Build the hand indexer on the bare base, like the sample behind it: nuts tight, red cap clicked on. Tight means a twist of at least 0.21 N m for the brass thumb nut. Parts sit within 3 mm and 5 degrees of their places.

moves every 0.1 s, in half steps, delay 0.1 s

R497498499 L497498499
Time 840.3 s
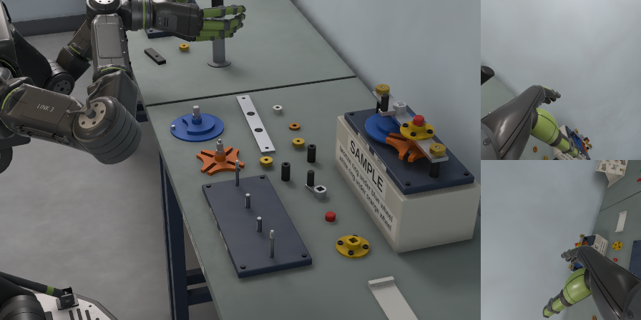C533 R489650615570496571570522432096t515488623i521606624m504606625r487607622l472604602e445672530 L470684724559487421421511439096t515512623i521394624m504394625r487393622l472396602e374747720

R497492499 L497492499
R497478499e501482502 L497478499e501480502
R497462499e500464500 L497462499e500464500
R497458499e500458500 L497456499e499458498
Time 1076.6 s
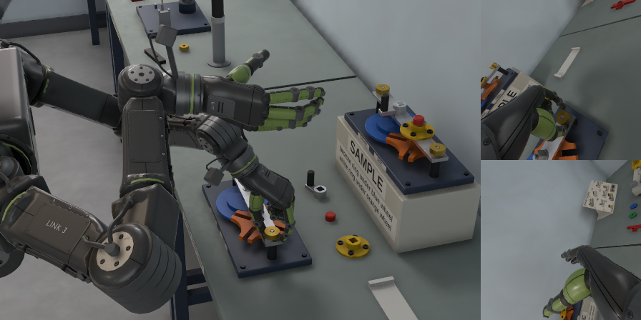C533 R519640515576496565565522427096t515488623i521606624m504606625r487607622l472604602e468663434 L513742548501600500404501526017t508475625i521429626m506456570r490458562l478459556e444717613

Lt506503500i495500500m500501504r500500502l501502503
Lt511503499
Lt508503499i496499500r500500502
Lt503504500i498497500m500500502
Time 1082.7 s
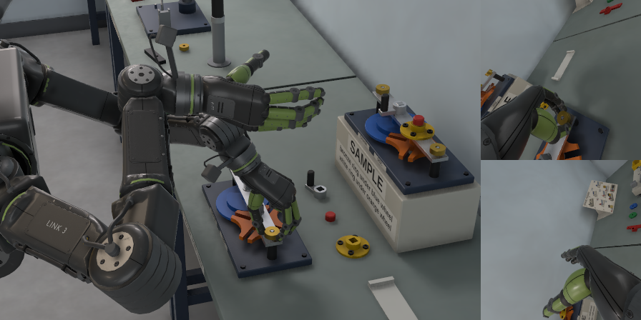C533 R519640515576496565565522427096t515488623i521606624m504606625r487607622l472604602e468663434 L514741548501600500407501538021t516474624i524437625m506437625r490459557l479459552e445716615

L497496502500528500500t499476492i498512496m500511495r500499499l500499499
L497496502500528500500t499474491i498514495m500512494
L497498499499528498500t498471489i498516494m500514494r500499499
L496496501499528498500t498469488i498517493m500514493
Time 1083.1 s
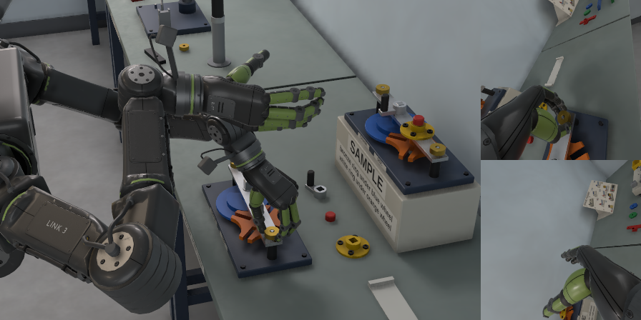C533 R519640515576496565565522427096t515488623i521606624m504606625r487607622l472604602e468663434 L514741549501600501419501558020t518473624i523437625m505438624r490458556l478458551e445714617

L496496501500526500500i498517494m500514494
L497496499500524500500r499499500
L497496499498522501500t497470488
L496496501498522501500
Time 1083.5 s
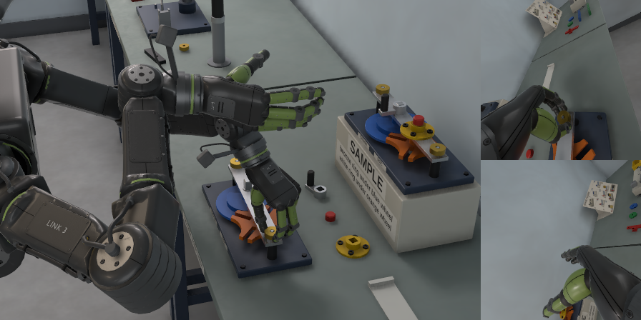C533 R519640515576496565565522427096t515488623i521606624m504606625r487607622l472604602e468663434 L514741549501600500430500572020t518473624i525437625m505438625r490457556l478458551e445713618

L496496501500522500500
L497496499499518498500
L497496499499514498500
L494496499500510500500
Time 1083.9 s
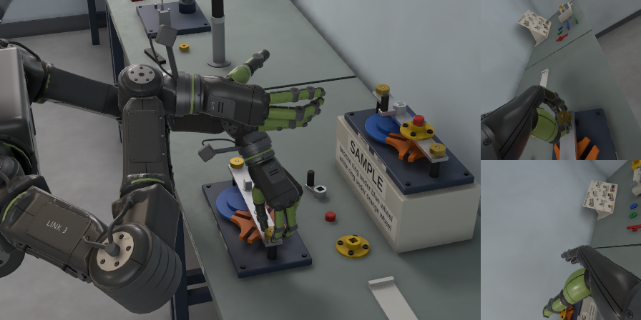C533 R519640515576496565565522427096t515488623i521606624m504606625r487607622l472604602e467663434 L514741549501600500440501580020t518473624i525437625m505438625r490457556l478458551e446712618

L494496499500508500500t495470488
L496496498500506500500
L497496499500506500500
L494496499500508500500
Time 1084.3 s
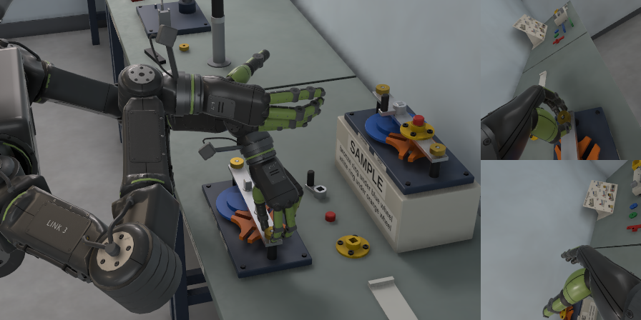C533 R519640515576496565565522427096t515488623i521606624m504606625r487607622l472604602e467663434 L514741549501600500443501582020t518473624i525437625m505438625r490457556l478458551e446712618

L494496499500508500500
L496496498500508500500e504490499
L494496499500508500500t494470488
L496496501500508500500
